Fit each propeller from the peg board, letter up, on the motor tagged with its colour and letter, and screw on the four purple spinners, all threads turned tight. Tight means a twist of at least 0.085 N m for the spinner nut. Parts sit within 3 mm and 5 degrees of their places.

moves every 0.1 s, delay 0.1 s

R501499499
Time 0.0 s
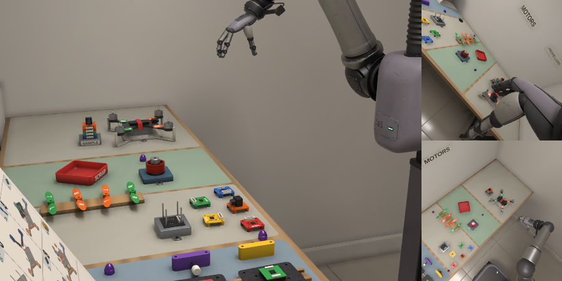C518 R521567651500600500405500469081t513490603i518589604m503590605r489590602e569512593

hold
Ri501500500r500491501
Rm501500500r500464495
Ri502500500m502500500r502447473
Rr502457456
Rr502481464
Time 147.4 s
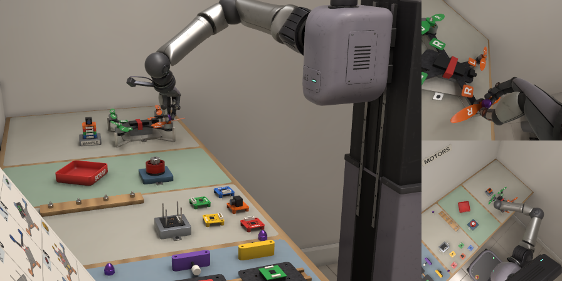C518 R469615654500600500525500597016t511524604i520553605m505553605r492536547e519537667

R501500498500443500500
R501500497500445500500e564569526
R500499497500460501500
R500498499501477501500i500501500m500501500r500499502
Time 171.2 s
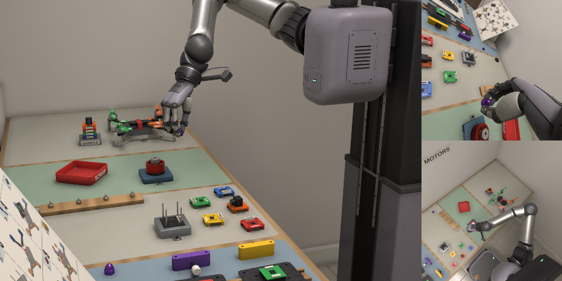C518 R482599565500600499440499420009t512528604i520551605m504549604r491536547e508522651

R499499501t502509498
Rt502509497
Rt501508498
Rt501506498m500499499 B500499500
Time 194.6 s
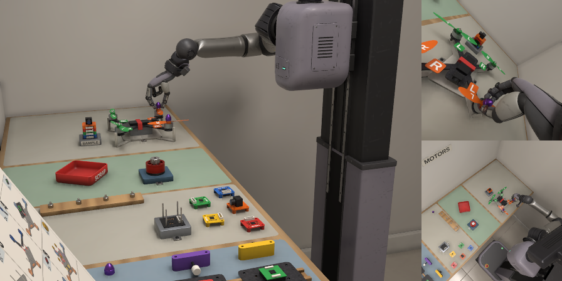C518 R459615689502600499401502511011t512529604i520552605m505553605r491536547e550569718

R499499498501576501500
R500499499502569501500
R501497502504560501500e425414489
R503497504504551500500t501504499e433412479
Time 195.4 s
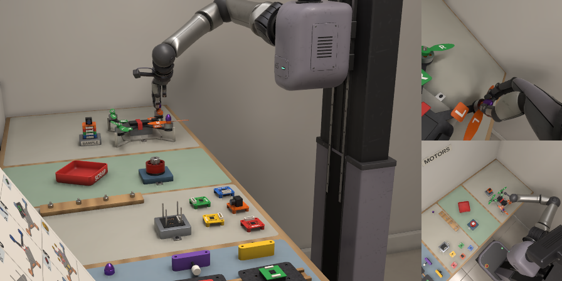C518 R458615689499600499488501599010t516529604i519551605m505552605r491536547e512538711

R502498498501531499500t496510497m500494498
hold
hold
hold
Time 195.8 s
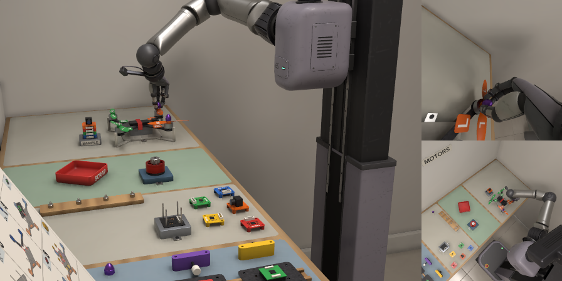C518 R458615689499600500530501595011t514528604i520551605m504551605r491536547e504534705

hold
Rt498508498i499498500m500495498
R502499499501498499500t499503499i500499500m500498499
R502499499501493499500t500499500i500501500m500501500
R502499499501485499500t500498500i500502500m500502500
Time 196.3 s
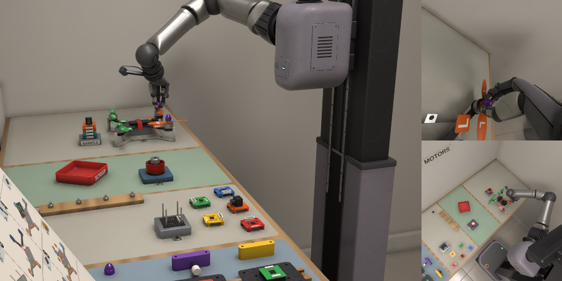C518 R458615689499600500531500595011t514528605i520552605m505552605r491536547e504533704

R502499500500465500500t500497500i500503500m500503500e522509519
R502499501500446500500
R502499499500439500500i500501500
R501500496500442500500i500499500e565582535
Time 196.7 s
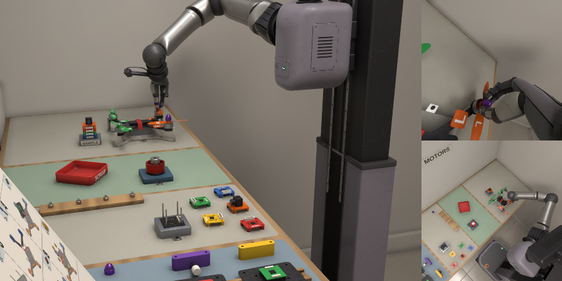C518 R458615690500600500502500600018t514524605i520555605m505555605r491536547e509535709

R500501494500448500500e566590523
R500500496500446501500t499500500r500499502
R501499500501438501500
R502498503502429501500
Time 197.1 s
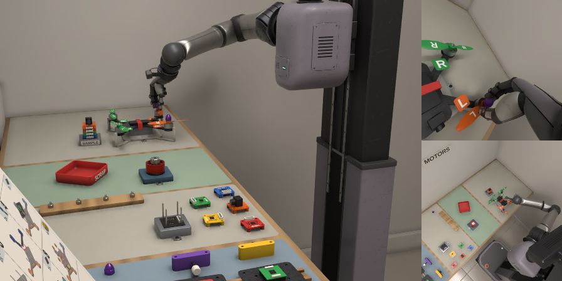C518 R458615688501600498443502582019t514524605i520554605m505556605r491536548e529560718

R502498504502424502500r500500501
R501498504502424503500m500497499
R500498503501427503500
R499497502501430503500
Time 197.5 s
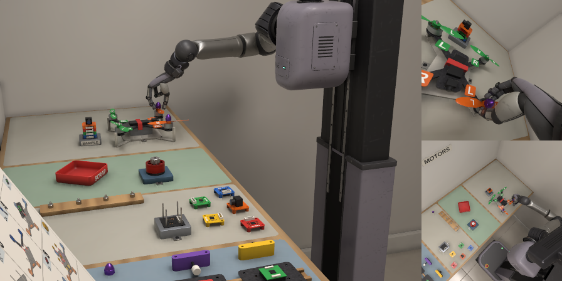C518 R459615689503600499402503518019t513523605i520554605m504556605r491535549e549568718

R499497501500432503500e493487504
R498497500500432502500
R499498499499430501500
R499498498499425501500m501498500e451485499
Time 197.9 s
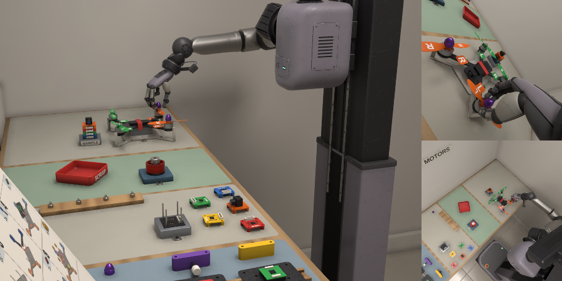C518 R459615690502600501415502447019t513523605i520554605m504555605r491535550e549564720

R499498497498421501500
R499497498498418501500
R499496499498417501500
R499495500498418501500m500501500
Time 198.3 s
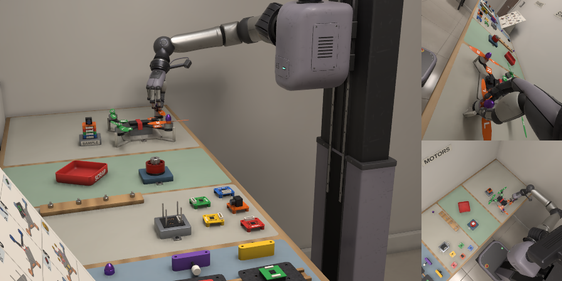C518 R459616689501600502482502402018t513523605i520554605m505554605r491535550e531557719

R498496499499418501500i500501500r500500501
R498497498499418500500
R499498497499431499500
R500498497499455499500m500501500r500499502
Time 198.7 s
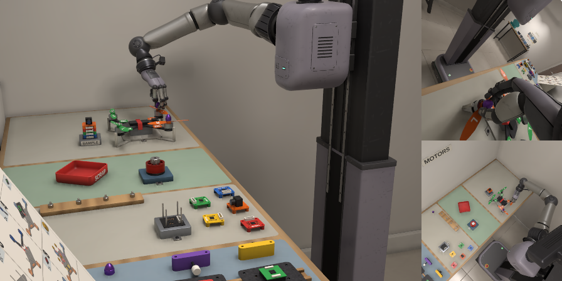C518 R458615690499600501565502424019t513523605i520554605m505555605r491535550e508541709

R501499498499477499500r500499503
Ri500501500r500499504
hold
R500499499
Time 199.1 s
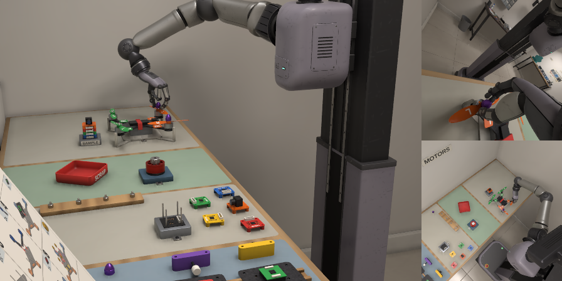C518 R458615689500600500589500455019t513523605i520555605m505556605r491534553e501538703

hold
Rr500500501
Rt499502499m500499500
Rt500507498i499498499m500497499r500500499
R500498499500503501500t500504500i500497500m500497500r501500500
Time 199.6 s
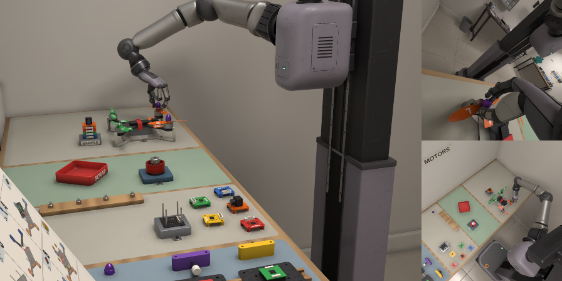C518 R458615689500600500590500456018t513524604i520555605m505555605r491534555e501538703

R500498499500506501500t500499500i500496500m500496500
R501498499500520501500r500500501e511506511
R501499499500539500500t500503499i500501500m500500499
R501499500500558500500t500508498i499499499m500499499r500500498
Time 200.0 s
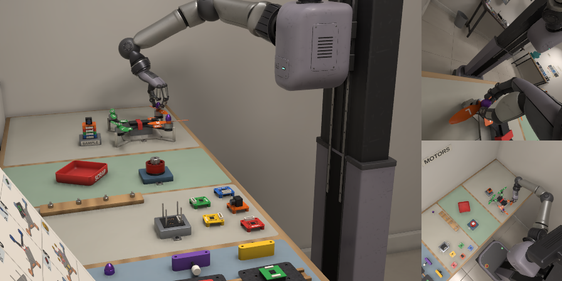C518 R458615689499600500584501446015t513525604i520552605m505551605r492534555e502538704

R501500501500569500500t501510498i499498499m500498499
R502500500499573500500t501507498r500500497
R502500498499574500500m500496498e572556532
R502500497499575500500t502506498i500497499r500500498
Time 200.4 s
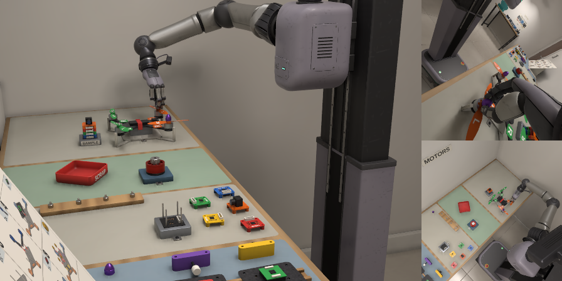C518 R458615690499600501528501404012t511528604i520553605m505553605r492534553e516545714

R501499498499576500500t503508498i500497499m499495498r500500498
R501499499499576501500t503510497m499497499r500500498
R501498499499575501500i500499500r500500498
R501498499500573501500r500500498e547513500
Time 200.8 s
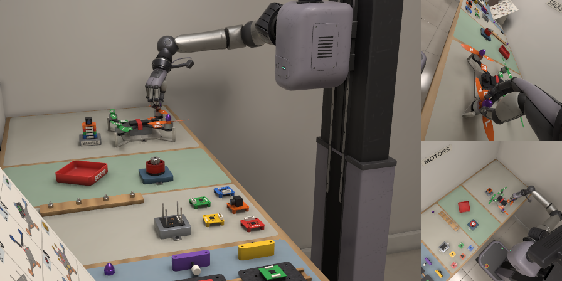C518 R458615689501600501449501414011t511527604i520551604m505551604r492534550e538562719

R501498499500571501500t503509498r500501498e536511498
R500499498500569502500i499497499m500495499r500501498
R500499498500570502500e509513496
R500499498500571502500
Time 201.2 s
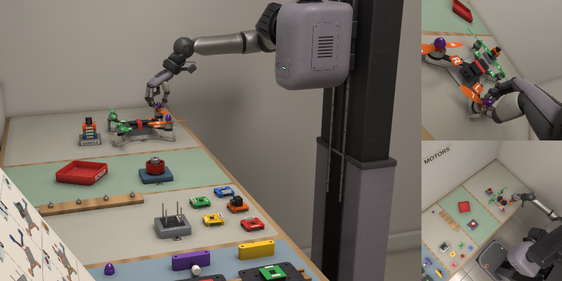C518 R459615689502600501404502473011t512529604i520552605m504552605r492535548e550566719

R499499498500573502500r500501499
R499499498501575502500
R499499498501576501500e438478499
R499499498502574501500
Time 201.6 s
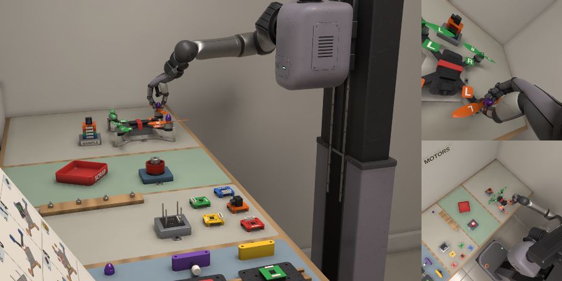C518 R459615689501600498413502549011t512529604i520553605m504553605r492536547e545568718

R500498501503568501500
R501497504504561500500t501505499r500501500e424412480
R503497505504558500500t500503499i500498500e434420470
R503497503503562499500t498504499m500488495e442443463
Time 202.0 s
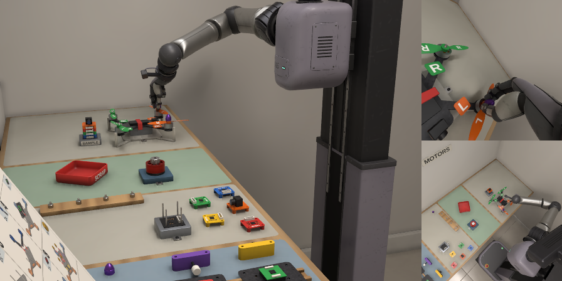C518 R458615689500600498467502594010t515530604i519551604m505554606r492536547e522550717

R502498500502562499500t497507498i500497500
R502498499501547499500t497509497m500492497
Rt497511496m500495498
hold
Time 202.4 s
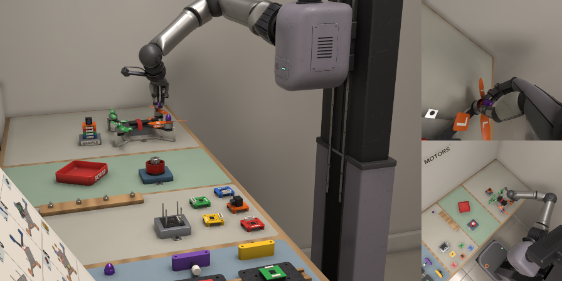C518 R458615689500600500525501597011t514528604i520550605m505551605r492537547e506535706

R502499498501504500500
R502499499
hold
Rt497509497i499498499m500493497
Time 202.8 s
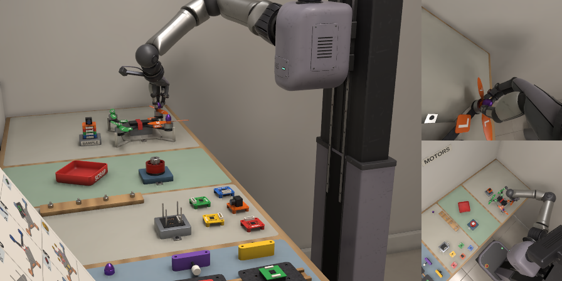C518 R458615689499600500532500595011t514528604i520551605m505552605r492537547e504534704

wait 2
Rt498507498i500498499m500495498
R502499499500498499500t500502500i500499500m500498500
R502499499500493499500t500499500i500501500m500501500
R502499499500484500500t500498500i500503500m500502500
R502499500500465500500t500498500i500503500m500503500
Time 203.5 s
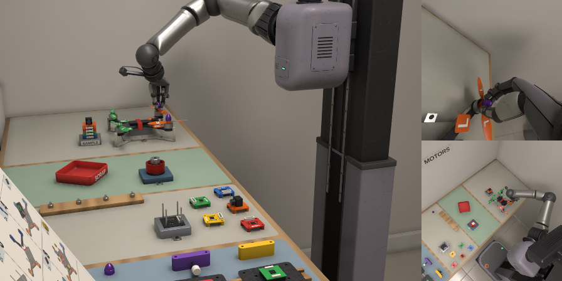C518 R458615689500600500529500596014t513526604i520552605m505553605r492537547e504534705

R502498501500446500500m500502500e541527532
R501499499500436500500
R501500496500435500500t500500499e572580537
R501500495500435501500e577585524
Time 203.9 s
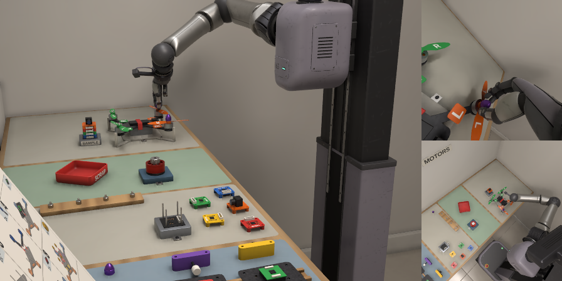C518 R458615690501600499475501597019t514523605i520554605m505555605r492537547e514541713

R500499498501432501500r500499502e580574512
R501497503502427502500
R502497504503423502500m500498499
R502497504502422503500m500497499
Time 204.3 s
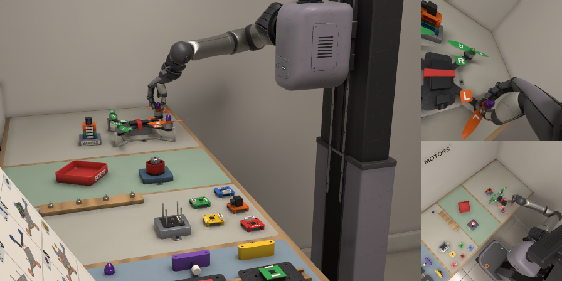C518 R458615688502600498416503554019t513524604i520555605m505557606r492536549e538565719

R501497504502425503500e534496502
R499497502501429503500e513490503
R498497501500432503500
R498497500500433502500
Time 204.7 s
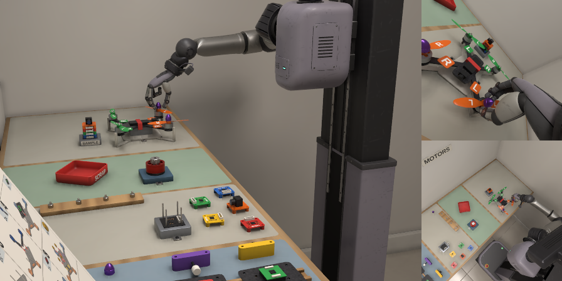C518 R459615689502600500403502476018t513524604i520555605m505556605r492536549e551566719

R498498499499431502500e469492501
R499498498499426501500
R499498498498422501500
R499497498498420501500
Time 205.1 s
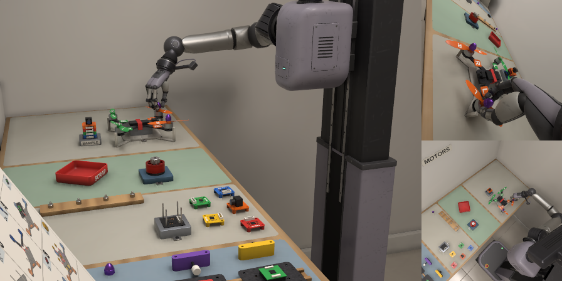C518 R459616690502600502446502416018t513525604i520555605m505555605r492536549e543563720

R499496499498419501500
R499495499499419501500
R499496499499433501500t500499501m500501500r500500501
R499497498498456501500
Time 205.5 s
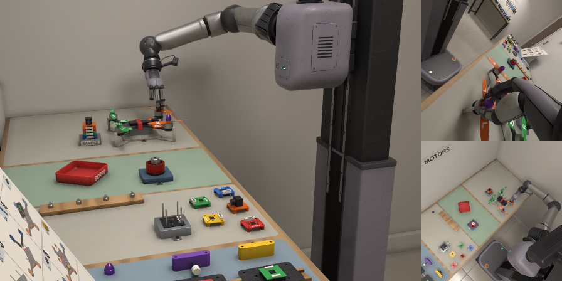C518 R459615690500600502529501404018t513524604i520555605m505554605r492536549e521549716

hold
Ri500501500r500499503
R501499499500497500500r500499504
Rt499500500r500499504
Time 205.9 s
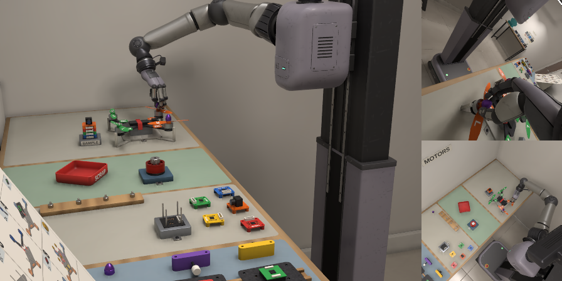C518 R458615690500600499554500416019t513523605i520555605m505555605r492535551e511542711

Rr500499503
hold
Rt500505500i500496500m500496500
R500499500r500500501
R500499500501502500500t500502500i500497500m500498500
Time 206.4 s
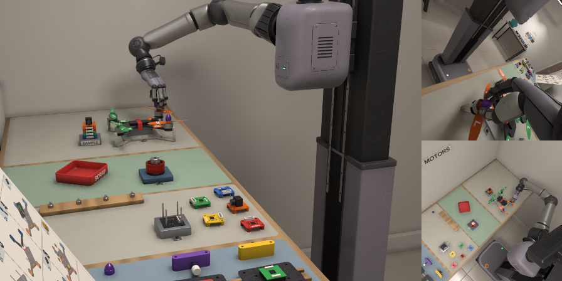C518 R458615689500600500555500416016t512525605i520554605m505554605r492534555e510542711

R500499499500506500500t500504499i499500500r500500499
R501499499500521500500t501508497i499499499m500499499r500500498
R501499500500543500500t501510496i499497498m500497498r500500497
R502499499500562500500t501508498i500497499m500498499
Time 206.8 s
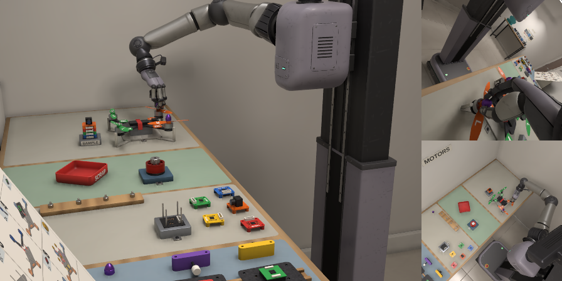C518 R458615690500600500549500413013t513527604i520553605m505553605r492534554e512543711

R502499498500573500500t501508498i500495499m500496499r500500498e575557524
R501499497499579501500m500495498r500500498
R501499499500581501500t503510497r500500498
R500498500500580501500i499498499m500496499r500500498e561529502
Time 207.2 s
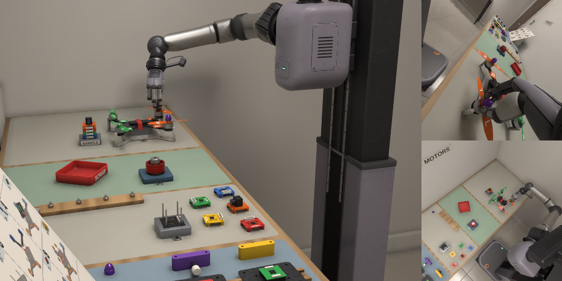C518 R458615690501600501481501402011t511528604i520551604m505552604r492534552e532558719

R500498500500576502500r500500498
R500498500499572502500i499497499r500500498e537515497
R500498499499569502500r500501498
R500498499499568502500e509513496
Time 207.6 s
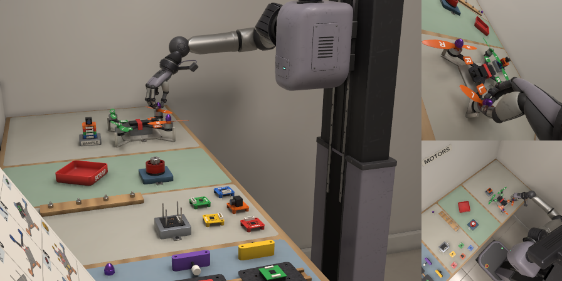C518 R459615690502600502414502449011t512529604i520552605m505552605r492534549e549565719

R500499498500571502500
R499499498500576502500t501508498i499494499r500501499
R499499498500579502500e452492499
R499499498501581502500
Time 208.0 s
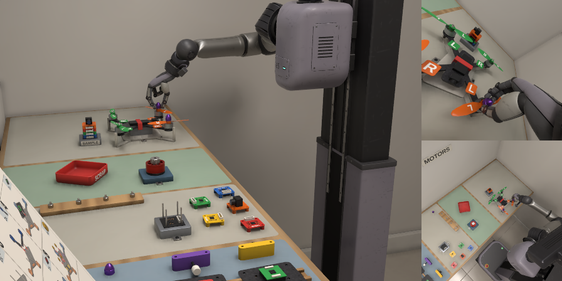C518 R459615689502600500402502521011t512529604i520553605m505553605r492535548e548568718

R499499499502576501500
R500498502503568501500t504508498m500493497r500501500
R501497505504561500500e426413477
R503497505503563500500t502505498i500497499m500490496
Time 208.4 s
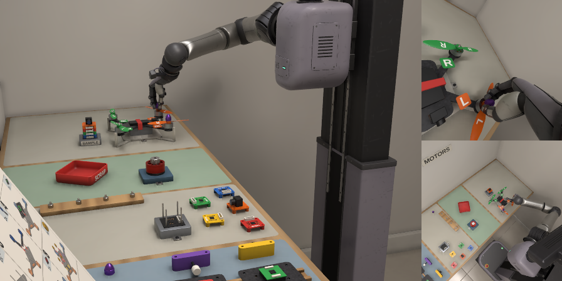C518 R458616688500600497448502585010t512531604i520551605m505556606r492536547e526556718

R503497503502569499500t500506498
R502498500502560500500t498509497m499495498
R502498499501540500500i499499499
hold
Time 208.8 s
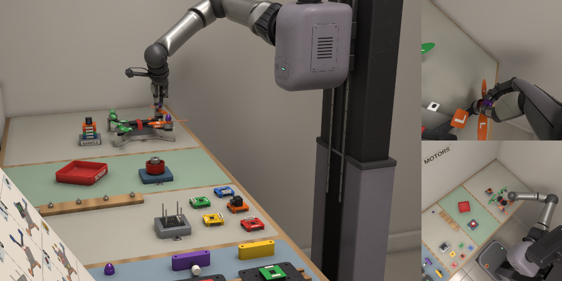C518 R458615690499600500514500599011t515527605i520550605m505551604r492536547e507535707

R502498499500508499500
R502498499500503499500
hold
hold
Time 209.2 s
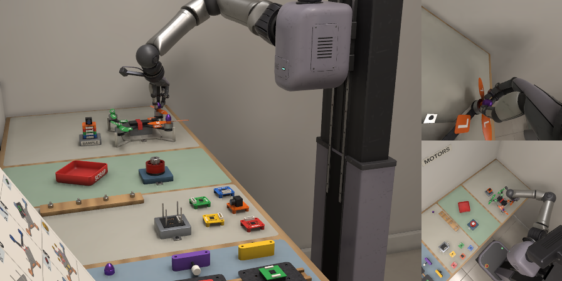C518 R458615689499600500531500595011t514527604i520551604m504551604r492536547e504534704

Rt498509497i500497499m501497499
Rt499505499i500499500m500499500
R502498500500499500500t501500500i500501500m499500500
R502498500500494500500t500498500i500502500m499501500
R502499500500485500500t500498500i500503500m500502500
R501499500500465500500i500502500e522511519
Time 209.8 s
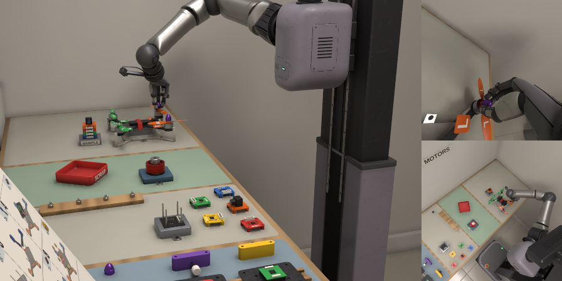C518 R458615689500600500530500595014t515526605i520552605m504552604r492536547e504534704

R501499500500446499500i499500500m500501500
R501500499500438499500i500499500
R501500496500438500500t499501499i500499500e568580535
R501501494500441501500e572586524
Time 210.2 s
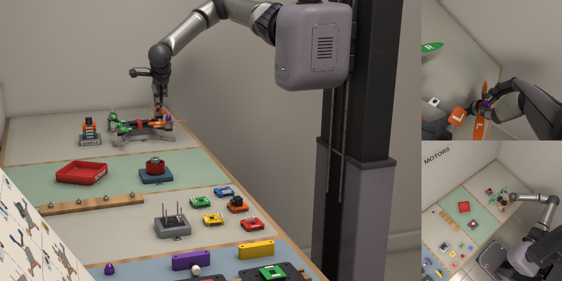C518 R458615690500600500484500599018t515523605i519553605m504553605r492536547e514540712

R501499497500437501500t499500499r500500501
R502498502501431501500t500499500r500499501
R502497504502425502500m501498499
R501497504502423503500
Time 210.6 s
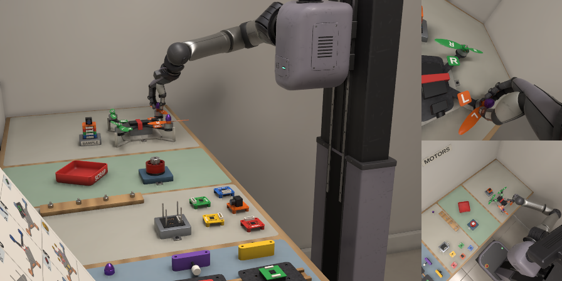C518 R458616688502600498425503566018t514524604i520554605m504555605r492536548e537564719

R501497503502425503500e537499501
R500497502501428503500m500498499
R499497501500431503500m500498499e500490503
R498497501500432502500m500497499
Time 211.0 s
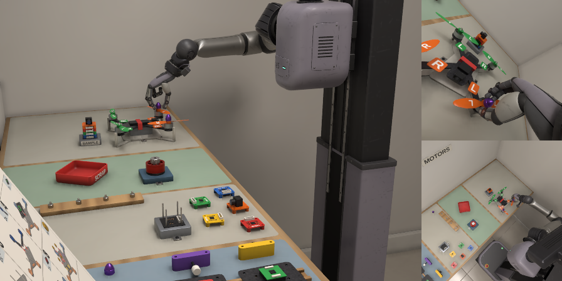C518 R459616689502600500400502490019t514523604i520554605m505555605r492536548e551567719

R498497500499431502500
R499498499499427501500
R500498497498423501500i499497499
R500497497498420501500
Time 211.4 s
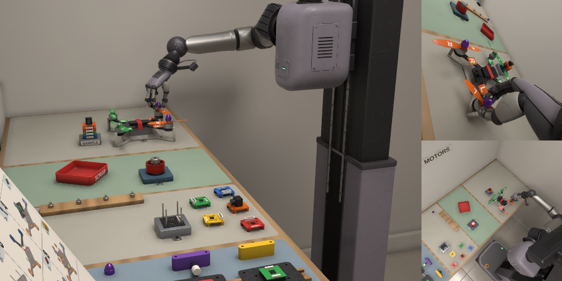C518 R459616690502600501433502426018t514523604i520555605m504553604r492536548e544563720

R500496498498418501500
R499495500498418501500i501500500m500499500
R499496500498424501500i501501500
R499497499498446501500
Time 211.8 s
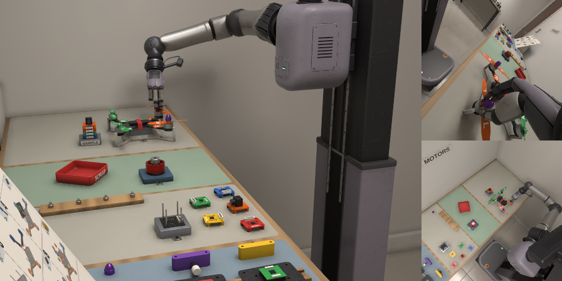C518 R459616690501600501514501401017t514523604i519552604m504553604r492536548e522550717

R499498498
hold
R501499499500496500500m500501500
Rm500501500
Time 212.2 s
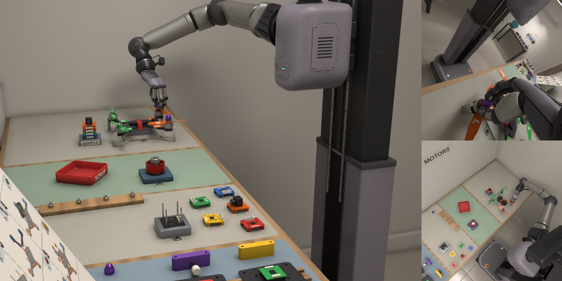C518 R458615690500600500557500418017t514523604i520553604m504553604r492536548e510542710

hold
Rt499505500i500498501m501497501r500498507
hold
R500498499i500498501r500499506
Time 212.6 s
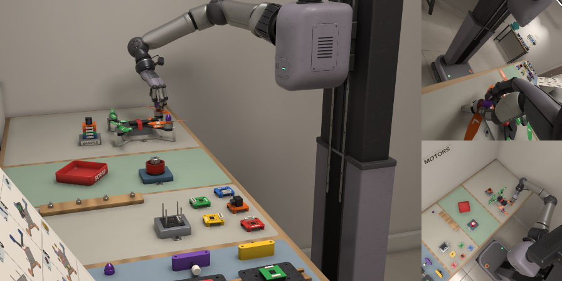C518 R458615690500600500558500418016t514524604i520553605m505553605r492535550e509542710

R500498499500504500500t500503499i500501500m500500499r500500502
R500498499501513500500t500507498i499499499m500498498r500501499
R501499500501534501500t500510497i499497499m500496498r500500497
R501499499501555501500i499497499
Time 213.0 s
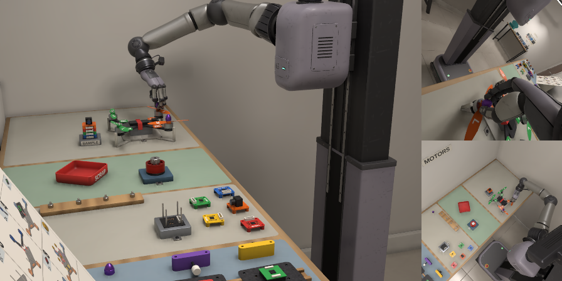C518 R458615690500600500555500416013t513526604i520552605m505552605r492534555e510542710

R502499498500571501500t500506498i500497499r500500498
R501500498499578501500t501505499m499494498r500500498
R500499498499581501500t502505499r500500498
R500499499499582501500t503507498r500500498
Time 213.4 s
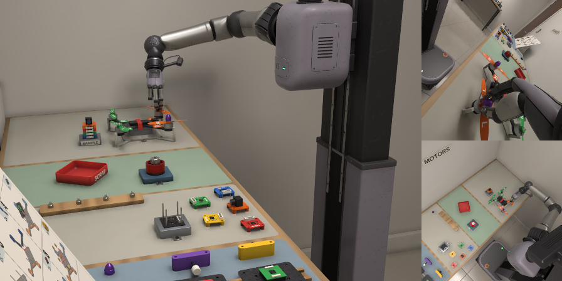C518 R459615690500600502493502400012t512528604i520551605m505553605r492534552e529556719

R500498500499579501500t503509497r500500498
R500498500499574502500t502510497i499497499m500495498r500500498e543512499
R500498499499570502500r500501498e530512497
R500498499499569502500t501508498i499495499
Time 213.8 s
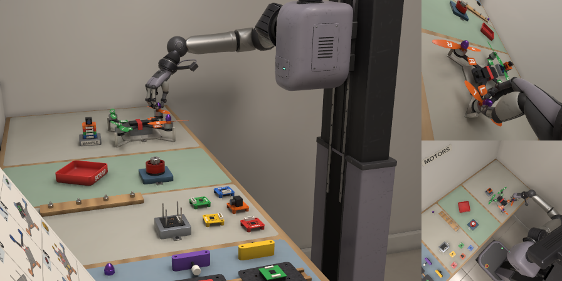C518 R459615690501600502420502440011t513529604i520552605m505552605r492534549e547565719

R500499499499570502500r500501499
R500499499500575502500e482509497
R499499499500579502500
R499499498501582501500m500493497r500501499
